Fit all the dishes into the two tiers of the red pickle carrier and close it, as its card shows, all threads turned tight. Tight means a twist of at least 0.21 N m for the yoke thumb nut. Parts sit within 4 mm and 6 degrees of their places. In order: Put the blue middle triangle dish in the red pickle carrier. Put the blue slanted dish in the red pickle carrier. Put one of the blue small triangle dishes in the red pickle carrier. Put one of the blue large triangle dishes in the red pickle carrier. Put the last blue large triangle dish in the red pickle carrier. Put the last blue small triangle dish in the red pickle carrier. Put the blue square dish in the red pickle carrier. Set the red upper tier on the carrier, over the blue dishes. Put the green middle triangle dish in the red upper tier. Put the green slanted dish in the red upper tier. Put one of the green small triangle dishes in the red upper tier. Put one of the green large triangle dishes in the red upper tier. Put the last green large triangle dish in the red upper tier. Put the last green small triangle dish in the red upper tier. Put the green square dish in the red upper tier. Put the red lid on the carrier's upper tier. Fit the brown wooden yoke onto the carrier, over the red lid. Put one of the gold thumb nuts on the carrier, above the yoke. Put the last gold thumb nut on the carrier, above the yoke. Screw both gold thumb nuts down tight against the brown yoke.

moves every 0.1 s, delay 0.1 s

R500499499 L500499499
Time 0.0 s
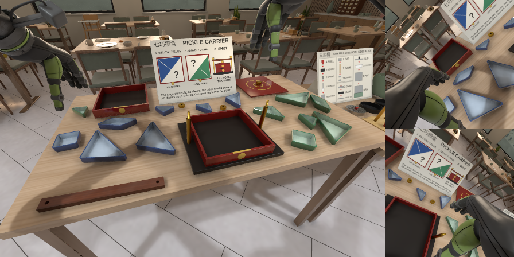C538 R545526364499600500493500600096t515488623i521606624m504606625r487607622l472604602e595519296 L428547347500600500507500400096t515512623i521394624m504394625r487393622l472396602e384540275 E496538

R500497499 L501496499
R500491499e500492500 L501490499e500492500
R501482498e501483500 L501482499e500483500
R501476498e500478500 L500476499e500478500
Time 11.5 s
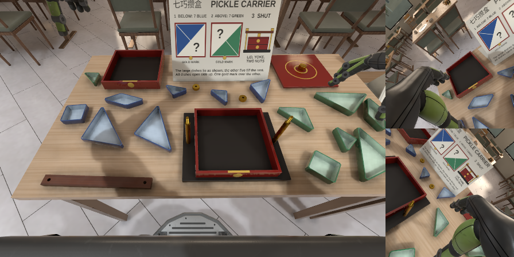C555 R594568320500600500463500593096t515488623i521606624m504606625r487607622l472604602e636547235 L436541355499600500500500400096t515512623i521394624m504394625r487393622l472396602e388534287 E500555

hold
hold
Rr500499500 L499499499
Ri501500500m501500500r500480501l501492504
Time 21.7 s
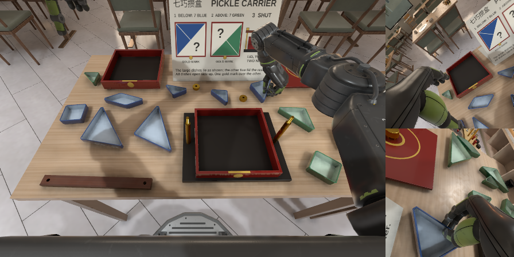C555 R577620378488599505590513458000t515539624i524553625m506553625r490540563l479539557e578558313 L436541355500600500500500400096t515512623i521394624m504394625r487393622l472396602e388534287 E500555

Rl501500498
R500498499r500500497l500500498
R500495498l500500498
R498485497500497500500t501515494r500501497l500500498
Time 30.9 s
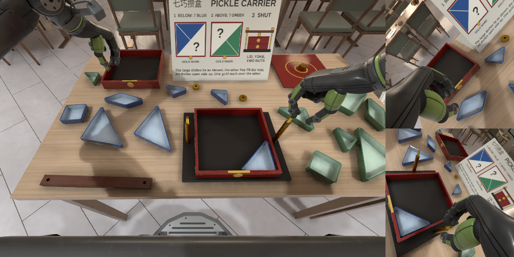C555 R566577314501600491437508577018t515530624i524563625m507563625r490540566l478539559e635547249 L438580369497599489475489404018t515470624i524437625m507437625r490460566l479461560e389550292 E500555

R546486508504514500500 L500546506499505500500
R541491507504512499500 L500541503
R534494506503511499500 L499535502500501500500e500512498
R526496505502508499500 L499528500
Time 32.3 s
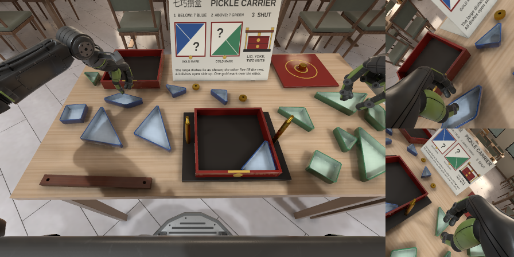C555 R595570319499600499463500593018t515530624i524563625m507563625r490540566l478539559e636550235 L438609374495599487467486407018t515470624i524437625m507437625r490460566l479461560e391561293 E500555

L500499499
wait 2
L499506500
L499516500
L499521500500499500500
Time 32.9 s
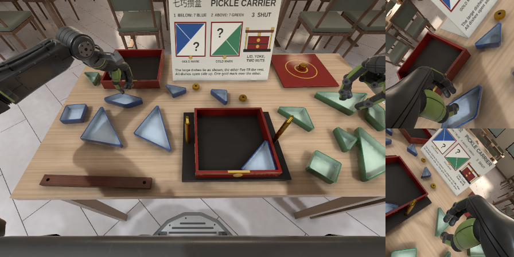C555 R594570320499600499462500593018t515530624i524563625m507563625r490540566l478539559e636549235 L438610374495599487467486407018t515470624i524437625m507437625r490460566l479461560e391561293 E500555

L499519500
L499512499
R499498498
hold
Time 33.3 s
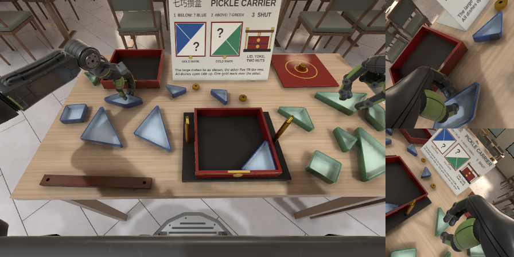C555 R594570320499600499463500593018t515530624i524563625m507563625r490540566l478539559e636549235 L438618374495599487468486406018t515470624i524437625m507437625r490460566l479461560e392565293 E500555

L500499499
hold
L500500499
L499501499
L499502499
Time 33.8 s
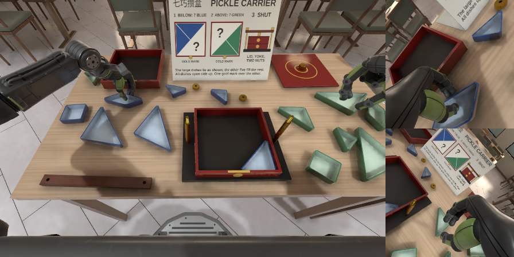C555 R594569320499600499463500593018t515530624i524563625m507563625r490540566l478539559e636549235 L438618374495599487468486406018t515470624i524437625m507437625r490460566l479461560e392565293 E500555

L499502499
L500502499
L500501499
L500501499
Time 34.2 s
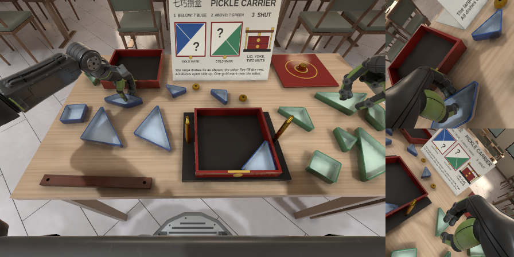C555 R594569320499600499463500593018t515530624i524563625m507563625r490540566l478539559e636549235 L438619374495599487468486406018t515470624i524437625m507437625r490460566l479461560e392565293 E500555

L499502499
L499502499
L499502499
L499503499
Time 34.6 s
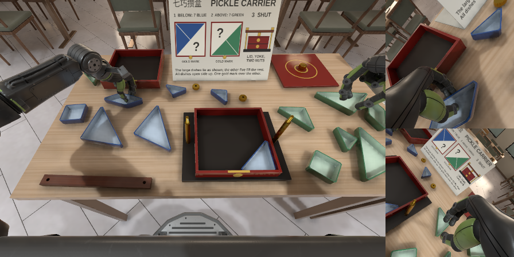C555 R594569320499600499463500593018t515530624i524563625m507563625r490540566l478539559e636549235 L438620374495599487468486406017t515470624i524437625m507437625r490460566l479461560e392566293 E500555

L499499499
Li500499501m499499500
hold
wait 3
L499496499
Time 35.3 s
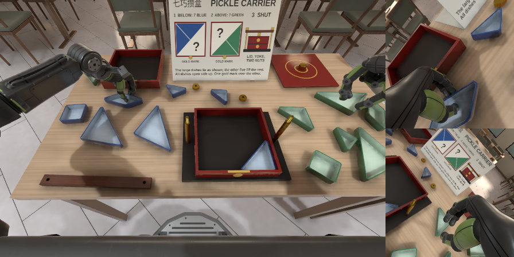C555 R594569320499600499463500593018t515530624i524563625m507563625r490540566l478539559e636549235 L438620374495599487468486406018t515470624i523437625m506437625r490460566l479461560e392566293 E500555

L499493499i501499500
hold
hold
hold
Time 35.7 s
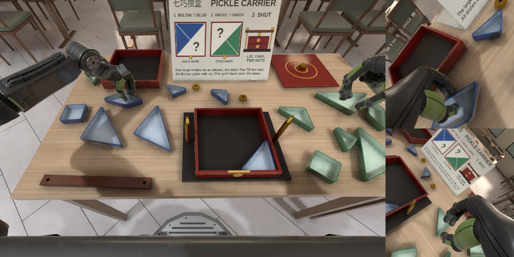C555 R594569320499600499462500593018t515530624i524563625m507563625r490540566l478539559e636549235 L438619374495599487468486406018t515470624i524436625m506437625r490460566l479461560e392565293 E500555

Lt500494500i499505500m501504500
hold
Lt500495500i500506500m500505500
Lt500495500i500506500m500505500
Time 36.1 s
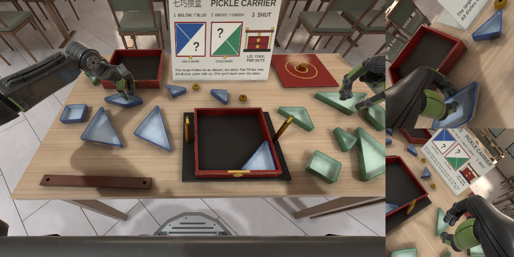C555 R594569320499600499462500593018t515530624i524563625m507563625r490540566l478539559e636549235 L438619374495599487468486406009t515465625i524441626m507440625r490460566l479461560e392565293 E500555

Lt500495500i500506500m500505500
Lt500495500i500507500m500505500
Li500502500m500505500
Lt501494498i499503498m500502499
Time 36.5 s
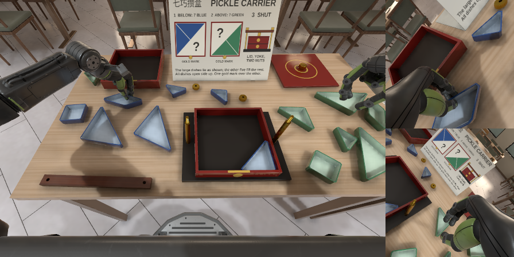C555 R594569320499600499463500593018t515530624i524563625m507563625r490540566l478539559e636549235 L438619374495599487468486406001t515462625i525446627m507445626r490460566l479461560e392565293 E500555

Lt501488495i498506496m499503497r500500498l500500498
L499499499t502482493i498508496m499506496r500500497l501500497
L500495499r500500497
L500485499r500500497l501500497
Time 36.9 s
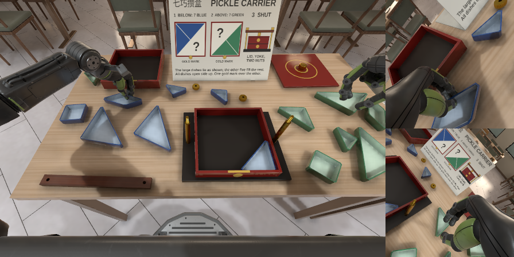C555 R594569320499600499463500593018t515530624i524563625m507563625r490540566l478539559e636549235 L438619374495599487468486406000t515460624i524446626m506445625r490460564l479461558e392565293 E500555

L501473499r500500497
L504461496r500500497l500500498
L508454493500499500500r500500497l500500498
L514451489500498500500
